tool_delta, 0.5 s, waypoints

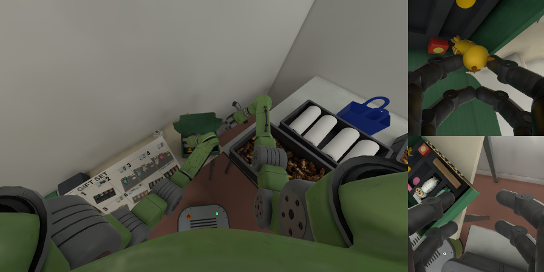R 149 691 527, -55 82 17, 57 22 79, 42, tips 18 -29 147, 18 29 147, -18 29 147, -18 -29 147. L -108 760 443, -54 72 44, -78 -22 -59, 20, tips 18 17 147, 18 -19 146, -18 -7 143, -18 7 143. Base. Head -5 58. Camera 1656, 0 85 53, 100 0 0

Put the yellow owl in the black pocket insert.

R500500500500500500501t500500500i500500500m500500500r500500500 L523499511501500501486t500496499i500504499m500493502r500507502 B500500500
